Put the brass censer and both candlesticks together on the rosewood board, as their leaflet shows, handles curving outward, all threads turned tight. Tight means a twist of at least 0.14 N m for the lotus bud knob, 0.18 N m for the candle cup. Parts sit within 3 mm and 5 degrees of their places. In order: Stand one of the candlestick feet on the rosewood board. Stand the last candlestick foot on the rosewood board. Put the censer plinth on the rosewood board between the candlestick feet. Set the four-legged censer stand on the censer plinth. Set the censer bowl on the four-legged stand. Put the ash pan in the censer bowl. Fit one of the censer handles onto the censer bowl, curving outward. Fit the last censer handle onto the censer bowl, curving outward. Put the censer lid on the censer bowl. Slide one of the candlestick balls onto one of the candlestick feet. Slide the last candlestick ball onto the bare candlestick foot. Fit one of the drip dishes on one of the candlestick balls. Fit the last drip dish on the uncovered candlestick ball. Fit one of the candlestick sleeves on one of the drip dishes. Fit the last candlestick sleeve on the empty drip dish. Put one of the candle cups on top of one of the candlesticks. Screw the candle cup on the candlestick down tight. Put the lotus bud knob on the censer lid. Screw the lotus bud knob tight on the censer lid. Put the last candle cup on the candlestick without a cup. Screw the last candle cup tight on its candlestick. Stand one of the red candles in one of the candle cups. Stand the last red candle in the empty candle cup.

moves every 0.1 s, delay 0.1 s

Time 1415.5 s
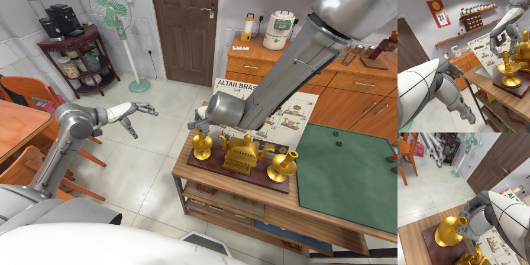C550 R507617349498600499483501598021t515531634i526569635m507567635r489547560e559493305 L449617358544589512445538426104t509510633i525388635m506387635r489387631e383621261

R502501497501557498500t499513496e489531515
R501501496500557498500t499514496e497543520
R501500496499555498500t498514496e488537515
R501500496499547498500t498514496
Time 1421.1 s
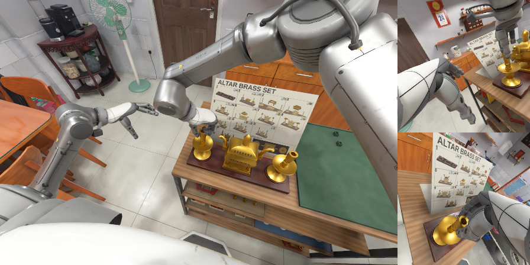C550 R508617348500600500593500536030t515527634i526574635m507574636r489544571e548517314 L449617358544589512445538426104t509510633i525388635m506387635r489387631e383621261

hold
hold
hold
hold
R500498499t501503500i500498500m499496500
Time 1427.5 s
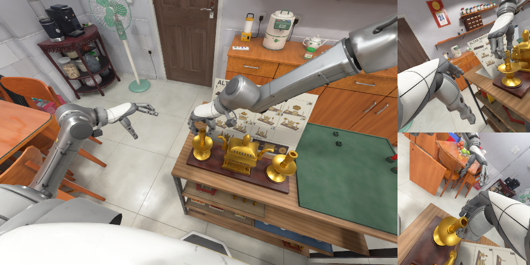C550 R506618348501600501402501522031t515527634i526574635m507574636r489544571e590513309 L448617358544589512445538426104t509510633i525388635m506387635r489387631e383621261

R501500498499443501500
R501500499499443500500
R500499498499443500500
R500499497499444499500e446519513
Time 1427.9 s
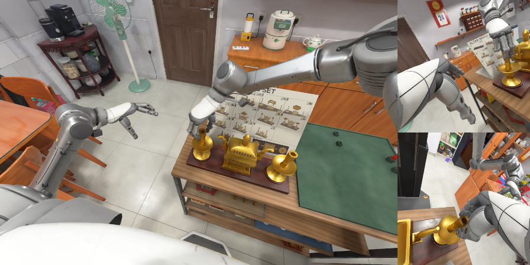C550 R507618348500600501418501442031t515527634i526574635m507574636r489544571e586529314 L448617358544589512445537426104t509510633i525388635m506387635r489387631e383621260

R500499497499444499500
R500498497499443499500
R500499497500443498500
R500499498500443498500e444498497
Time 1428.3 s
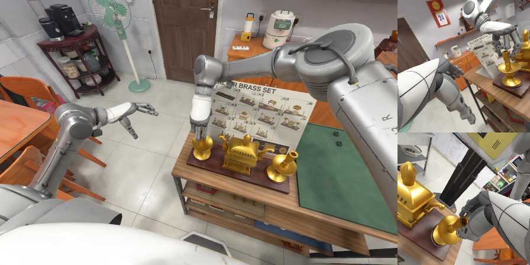C550 R507617347498600500487500401031t515527634i526574635m507574636r489544571e565535318 L449617358544589512445537426104t509510633i525388635m506387635r489387631e383621260

R501499498500443498500
R501498497500443498500e469498496
R501499497500443499500e485502498
R502499498500444499500e490494498
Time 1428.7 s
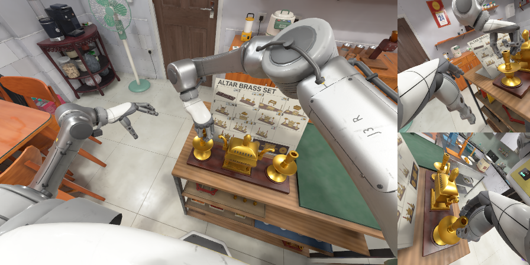C550 R507617347499600500565501424031t515527634i526574635m507574636r489544571e549533317 L449617358544589512445538426104t509510633i525388635m506387635r489387631e383621261

R502499499501443499500
R500498499501443499500e496476496
R500498498501443499500
R501498498501443499500
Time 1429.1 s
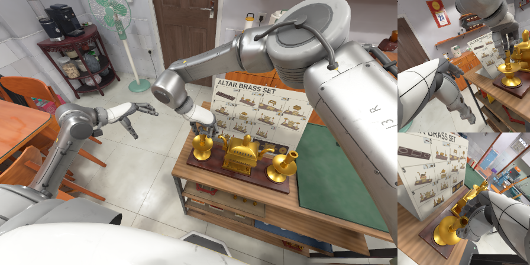C550 R507618348499600500600501496031t515527634i526574635m507574636r489544571e547526316 L449617358544589512445538426104t509510633i525388635m506387635r489387631e383621261

R501498499501445499500
R501498499500454500500
R501499498500466500500
R501499498500481500500
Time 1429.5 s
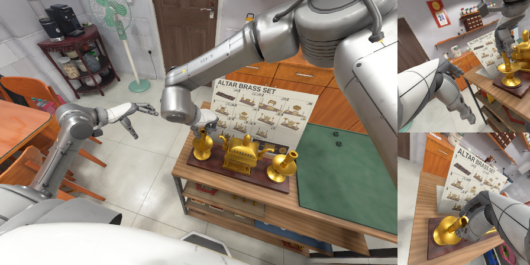C550 R508618348500600500577500564031t515527634i526574635m507574636r489544571e552515314 L449617358544589512445538426104t509510633i525388635m506387635r489387631e383621261

hold
R500499499500499500500
hold
hold
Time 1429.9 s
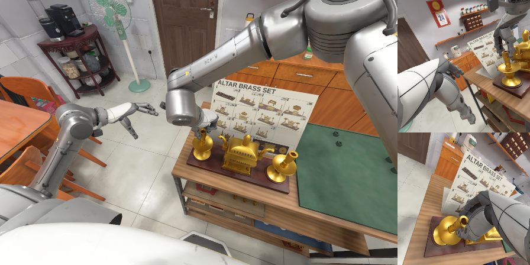C550 R507618348500600500569500572031t515527634i526574635m507574636r489544571e555513313 L449617358544589512445538426104t509510633i525388635m506387635r489387631e383621261

R501499498
Rt500502500i500499500m500498500
R500498498t501505500i500496500m500494500
R500497499t501505500
Rt500502500i500495500m500494500
Rt500499500i500495500m500497500
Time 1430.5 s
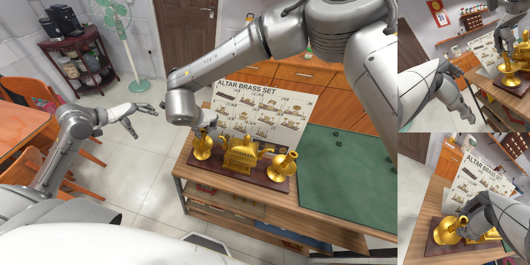C550 R507617348500600500569500572024t515530635i526571635m507570636r489544571e554512313 L449617358544589512445538426104t509510633i525388635m506387635r489387631e383621261

Rt500502499i499500500m500498499
Rt501509498i499499499m500497498r500500499
Rt502515496i499497498m499495497r500500497
R500500498t502517495i499494498m499493497
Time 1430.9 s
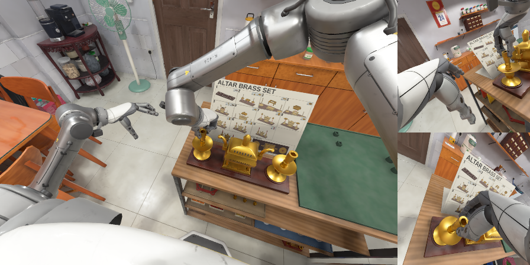C550 R507617348500600500569500572023t515530634i525569635m507568635r489544570e554512313 L449617358544589512445537426104t509510633i525388635m506387635r489387631e383621261

Rt501516496r500500497
R501500499500502500500t501515496r500500497
R501500499500512500500t501514496i500493498r500500497
R500500499501524500500t501514496r500500497
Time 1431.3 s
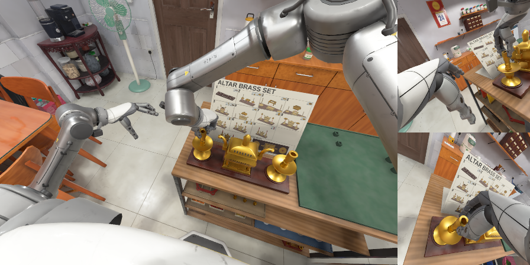C550 R507617348500600500571500570021t515531634i525569635m506568635r489544566e554513314 L449617358544589512445538426104t509510633i525388635m506387635r489387631e383621261

R500500499501538500500t501515497r500501497
R501500499500548500500t501514497r500501497
R501500499500552500500t501514497r500501497
R500500499500553500500t501515496r500501498
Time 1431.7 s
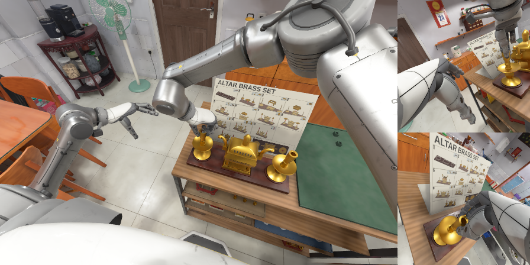C550 R507617348500600500598500519021t515531634i526569635m506568635r489545563e549520315 L449617358544589512445538426104t509510633i525388635m506387635r489387631e383621261

R501501499500553500500t500515496
R501500499500553500500t500514496r500502499
R501500499500553500500t500514496
R501500498500553501500t500514496
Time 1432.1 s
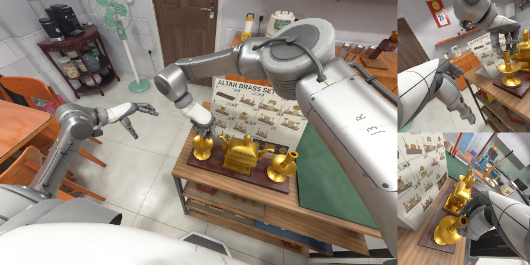C550 R507617348501600500583500445021t515532634i526569635m506568635r489546561e547533317 L449617358544589512445537426104t509510633i525388635m506387635r489387631e383621261

R501500498500553501500t500514496
R501500498500553501500t500514496
R501500498500553500500t500514496
R501500498500553501500t500514496e539510501 Le500500502
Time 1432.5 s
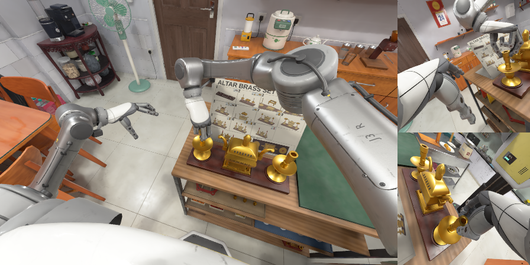C550 R507617347500600500520500402021t515531634i526569635m506567635r489547560e555542318 L449617358544589512445537426104t509510633i525388635m506387635r489387631e383621260

R501500499500553501500t500515496
R501500498500553501500t500515496i498494499
R501500498500553501500t500515496
R501500498500553502500t500515496
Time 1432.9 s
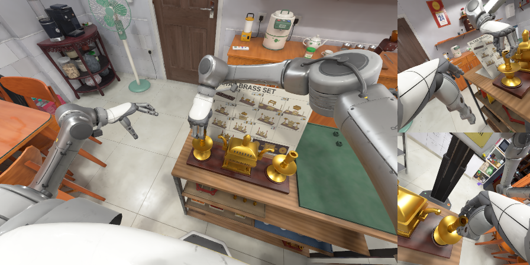C550 R507617348502600500446501416021t515531634i526569635m506567635r489547560e574544318 L449617358544589512445538426104t509510633i525388635m506387635r489387631e383621260

R500500498500554502500t500515495m500495498
R500500498501554502500t500515496
R500500498501553501500t500515496
R500500498501553501500t500515496i499494498m500495499e516457489
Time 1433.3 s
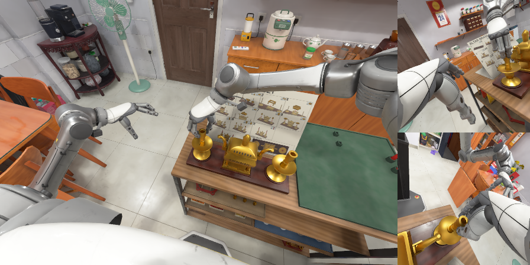C550 R506618348502600500402502478021t515531634i525569635m506567635r489547560e594540312 L448617358544589512445538426104t509510633i525388635m506387635r489387631e382621260

R499500498501553502500t500515496
R498500497500552502500t499515496
R497499496500552502500t499515496e424416493
R500499498501551501500t499515496e412429489
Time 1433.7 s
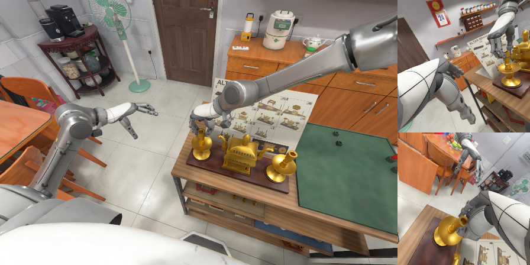C550 R505617348500600498415501552021t515531634i525568635m506567635r489547560e590515309 L448617358544589512444537426104t509510633i525388635m506387635r489387631e382621261

R505500501502545498500t499515496e429457489
R506500500502534498500t499515496e453480492
R506501499502519499500t499515496
Rt499515496
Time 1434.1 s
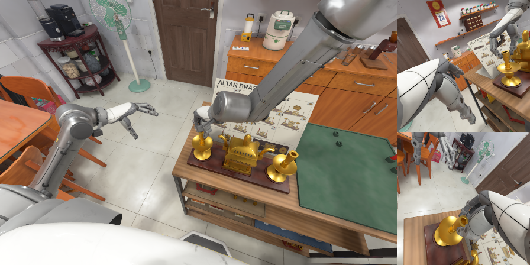C550 R507617348500600499457501590021t515531634i525569635m506567635r489547560e563494306 L449617358544589512445538426104t509510633i525388635m506387635r489387631e384621261

Rt499515496
Rt499515496
Rt499515496
Rt498515496
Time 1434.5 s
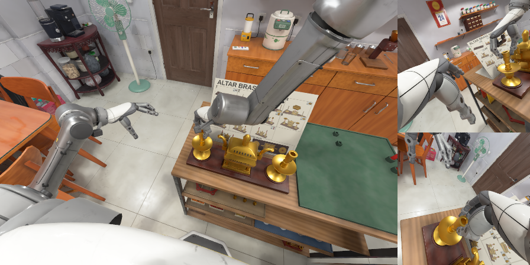C550 R507618348500600500459500591021t515531634i525569635m506567635r489547560e560493305 L448617358544589512445537426104t509510633i525388635m506387635r489387631e383621261

Rt498515496
Rt499508498i500497499m500498499
Rt500500499i500499500m500499500
Rt500499500i500501500m500501500
hold
Rt500500501i500502500m500502500
Rt500500499i500502500
Rt500498500i500503500m500504500
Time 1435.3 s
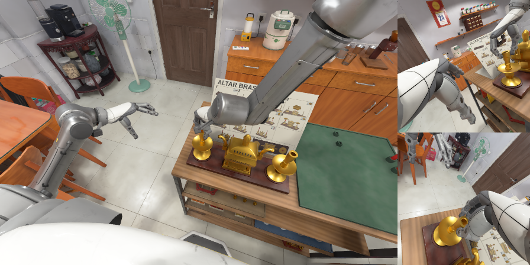C550 R507618348500600500459500591026t515528635i526571635m506569636r489547560e560493305 L449617358544589512445538426104t509510633i525388635m506387635r489387631e383621261

Rt500498499i500502500m500503500
Rm500502500
Rt500501500m500503500r500498503
R501499498500493500500t500501500i500501500r500499505e514507504
